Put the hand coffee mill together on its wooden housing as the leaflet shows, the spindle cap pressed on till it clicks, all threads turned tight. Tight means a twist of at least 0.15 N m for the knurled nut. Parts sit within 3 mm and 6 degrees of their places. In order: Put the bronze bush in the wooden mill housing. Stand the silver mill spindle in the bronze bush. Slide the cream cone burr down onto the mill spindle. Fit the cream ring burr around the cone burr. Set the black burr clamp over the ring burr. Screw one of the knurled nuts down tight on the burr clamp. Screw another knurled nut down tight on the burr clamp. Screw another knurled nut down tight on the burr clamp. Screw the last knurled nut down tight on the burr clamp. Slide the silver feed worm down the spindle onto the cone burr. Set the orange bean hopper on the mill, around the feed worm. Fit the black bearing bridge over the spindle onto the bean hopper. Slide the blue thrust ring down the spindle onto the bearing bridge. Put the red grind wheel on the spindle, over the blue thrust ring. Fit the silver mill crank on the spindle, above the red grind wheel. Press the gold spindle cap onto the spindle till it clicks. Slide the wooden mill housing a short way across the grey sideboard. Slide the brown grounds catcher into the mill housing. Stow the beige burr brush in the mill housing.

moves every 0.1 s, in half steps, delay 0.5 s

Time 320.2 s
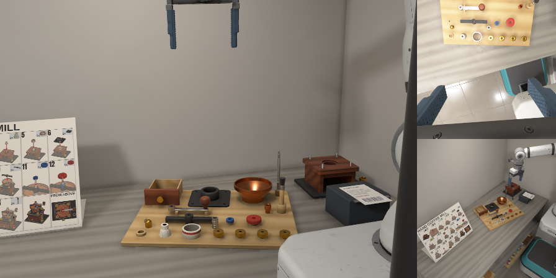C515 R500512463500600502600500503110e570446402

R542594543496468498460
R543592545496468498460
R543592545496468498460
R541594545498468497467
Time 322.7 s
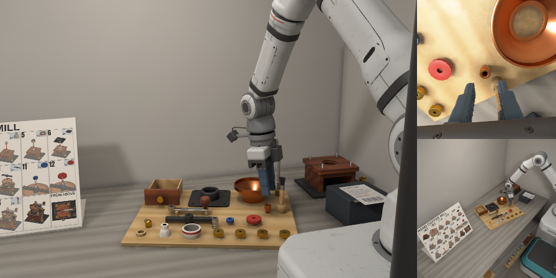C515 R539608504512599493548500588030e553475457

R499532498
R499522498
R500510500
hold
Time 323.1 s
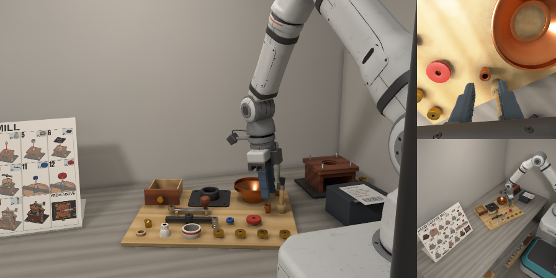C515 R539612504512599493548500588030e552478459

hold
R500500500500500500482
hold
hold
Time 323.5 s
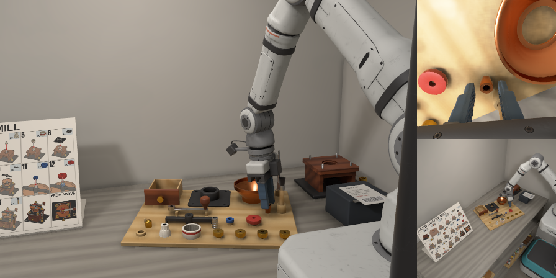C515 R539618503513599493548500588030e551481462

hold
hold
hold
R500500500500500500495
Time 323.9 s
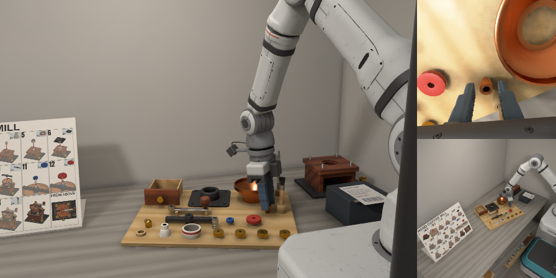C515 R539618504513599493548500588027e551481462

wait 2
R500480500
R501458502
R501432512
R499418526
R498422554
R497438577
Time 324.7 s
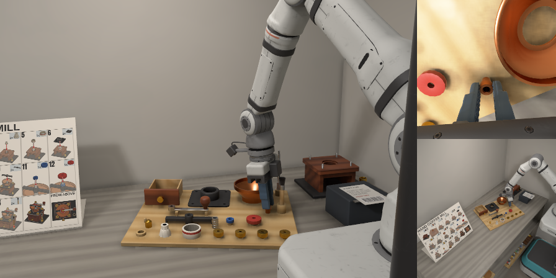C515 R539618504513599493548500588017e551480461

R497460594
R499476603
R506484605
R517484604
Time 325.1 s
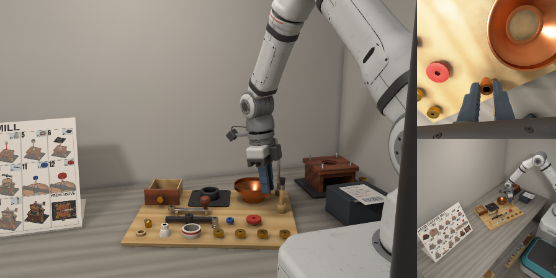C515 R539606506512599494548500588017e554475457

R534480597
R551480586
R573480565
R589480543
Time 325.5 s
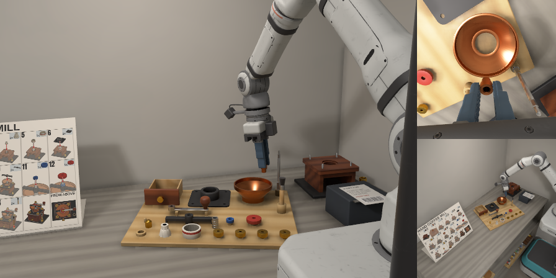C515 R538595528512599493548500588017e556482464

R600480521
R605482504
R606490496
R606496499
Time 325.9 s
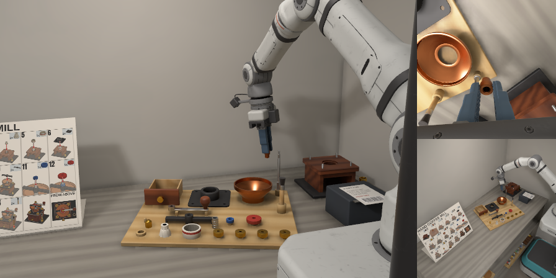C515 R547592548512599493548500588017e562490473

R602510504
R596522509
R574526510
R552522509
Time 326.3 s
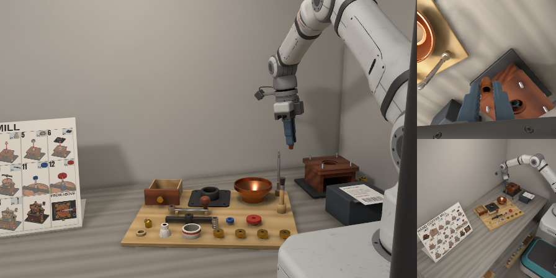C515 R568588551512599493548500588017e573487473

R526520505
R510518503
R501512502
R500502500
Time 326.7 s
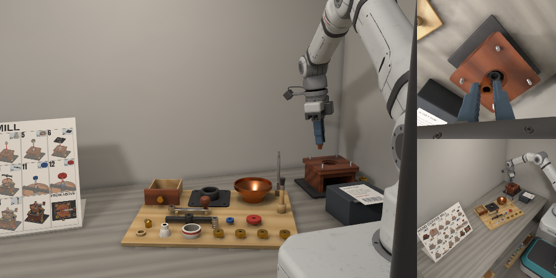C515 R587590552512599493548500588017e581488474

hold
hold
R495502494
R492506489
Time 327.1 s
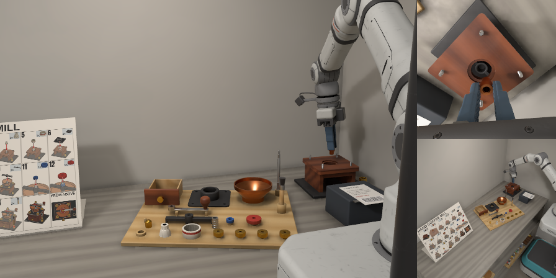C515 R594595553512599493548500588017e584491476

R493512490
R496516495
R499520498
R499520498
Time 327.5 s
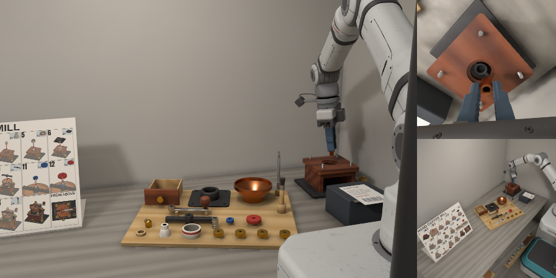C515 R594595553512599493548500588017e584491476

R500520500
R500520500
R500520500
R500520500
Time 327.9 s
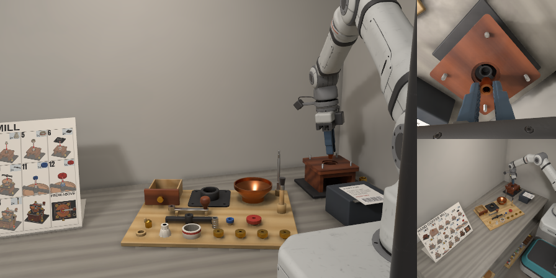C515 R593598551512599493548500588017e584491476

R500516500
R500514500
hold
hold
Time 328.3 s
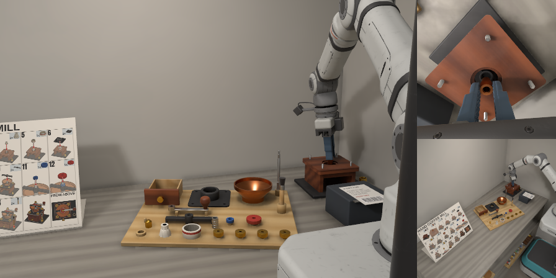C515 R593603551512599493548500588017e584494478

R499504498499500498510
R499504498499500498505
hold
hold
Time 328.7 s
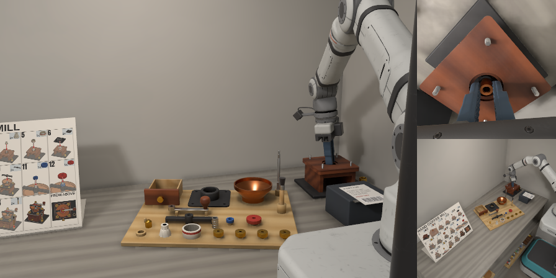C515 R593606552512599493548500588017e584495478

R499502498
R499492498
R499478498
R488470494
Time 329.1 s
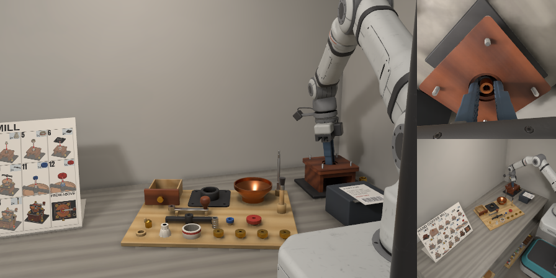C515 R593606552513599493548500588022e583495479

R473468490
R448460484501502502500
R428448476502502503500
R416442467504502505500
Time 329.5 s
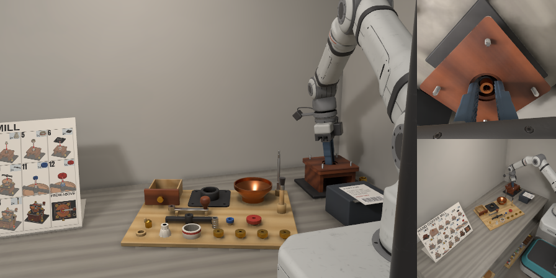C515 R593604552513599493548500588022e583494478

R411444461503502508500
R409450458504504509500
R408456453506506511500
R410468452504506512500
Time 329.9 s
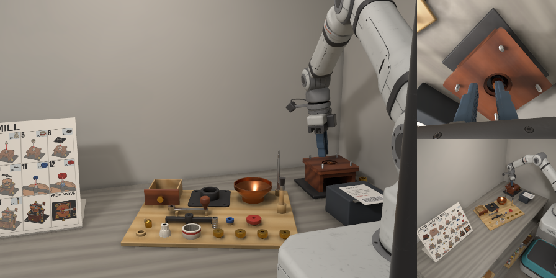C515 R585597549512599494548500588022e581490475

R419482458503504510500
R444506472503502508500
R469520485
R488518494
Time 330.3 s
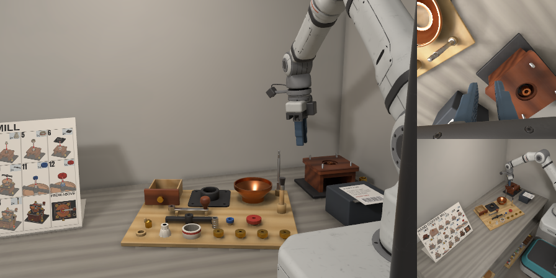C515 R563585540506600498551499586022e571476463

hold
R500500500501502502500
hold
R502500499500500500500
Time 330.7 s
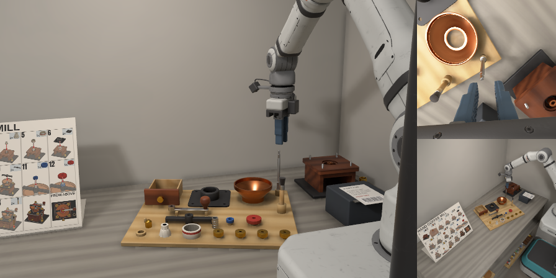C515 R551584533501600500553500585022e567472459

R502504499
R499518498
R499536498
R499550498
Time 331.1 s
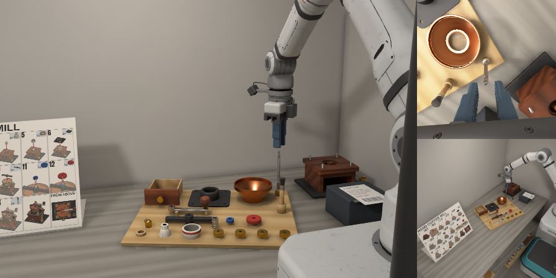C515 R550585533500600500553500585022e567473459

R500554500
R500544500
R500530500
R500514500
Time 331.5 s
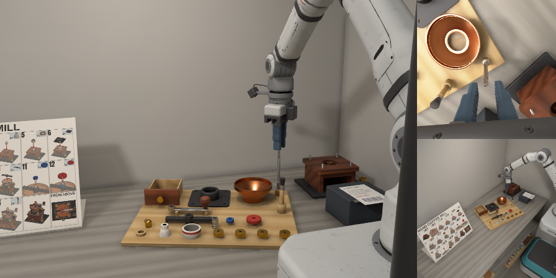C515 R550589533500600500553500585022e566474461

hold
hold
R500500500500500500478
hold
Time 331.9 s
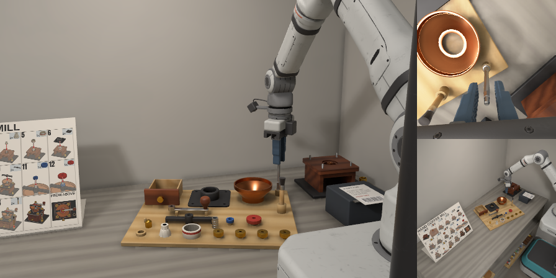C515 R550598533500600500553500585022e565478464

hold
hold
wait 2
R500498500
hold
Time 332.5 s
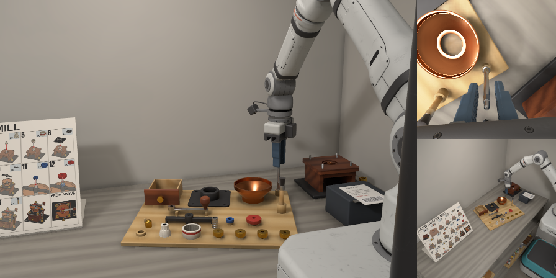C515 R550599533500600500553500585018e565479465

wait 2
R500482500
R502466499
R504464499
R510472503
R527470510
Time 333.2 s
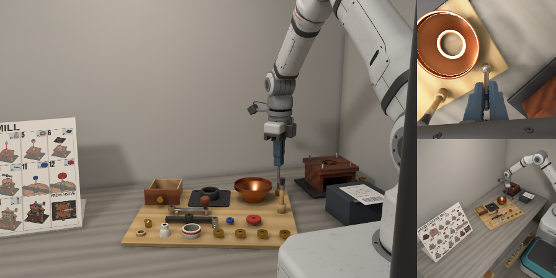C515 R550599533500600500553500585007e565479465

R548460514500498500500
R567450520500494500500
R580448528500490500500
R587448537500488500500
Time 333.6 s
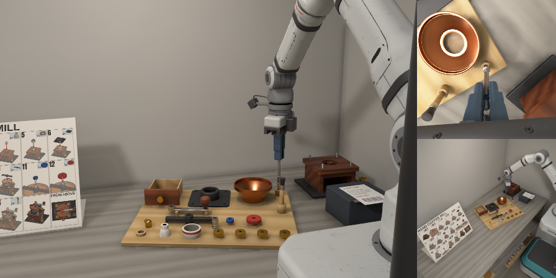C515 R550594533500600500553500585007e566476463

R588452542500484500500
R588458545499480498500
R588466545500480497500
R581484542502482499500
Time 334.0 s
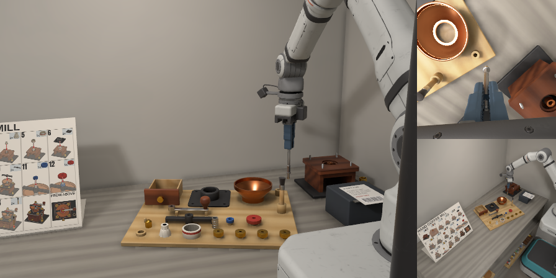C515 R560586536500600500551500586007e571473461

R568502534500484500500
R541520522500490500500
R517528510
R503520500502498499500
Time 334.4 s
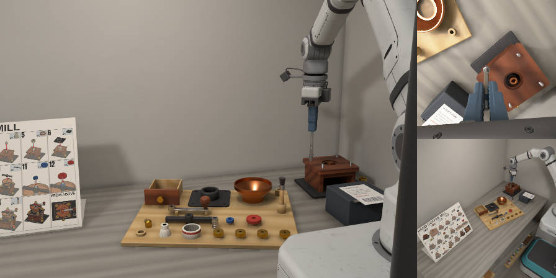C515 R580575546500600499539501592007e582475463

hold
hold
hold
hold
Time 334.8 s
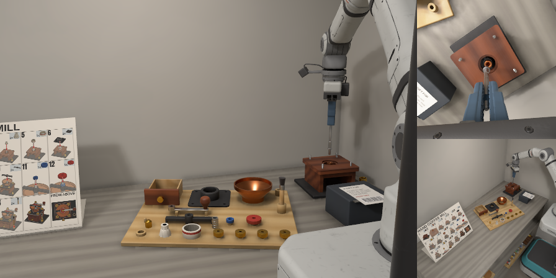C515 R592576552500600499530501595007e587479467

R500508500
R499516498
R499520498
R500518500
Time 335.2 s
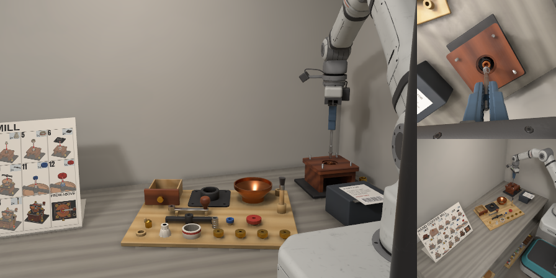C515 R592578552500600500529500596007e587480468

R500518500
R500518500
R500516500
R500512500
R500506500
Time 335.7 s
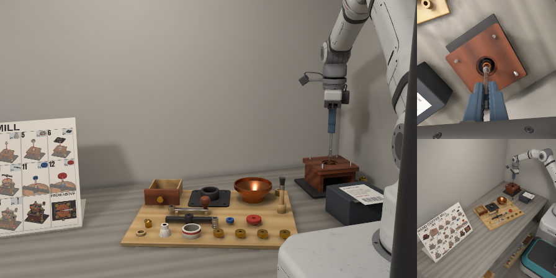C515 R592581552500600500529500596007e587481468

hold
hold
R502500499499500498510
R502500499499500498509
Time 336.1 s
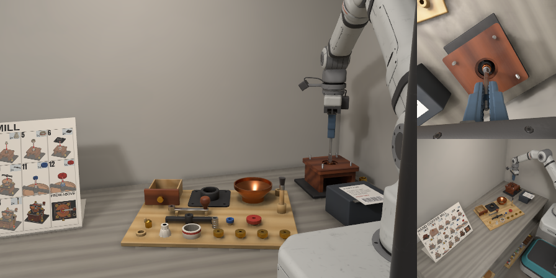C515 R592585552500600500529500596007e587482470

hold
hold
R500490500
R500472500
R500454500
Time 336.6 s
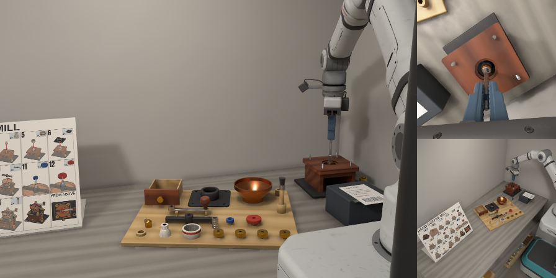C515 R592586552501600500530500596014e587483470

R499444498
R496450498
R490466497
R476476491
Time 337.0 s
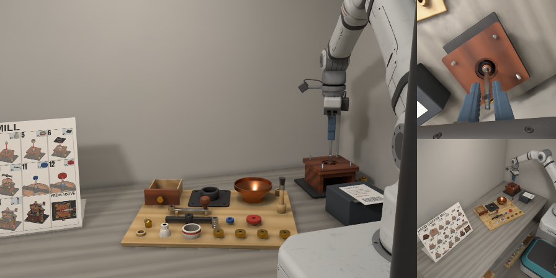C515 R592586552501600499530500596016e587483470

R450476480
R428476466499500496500
R413484457500500493500
R407496452497500492514
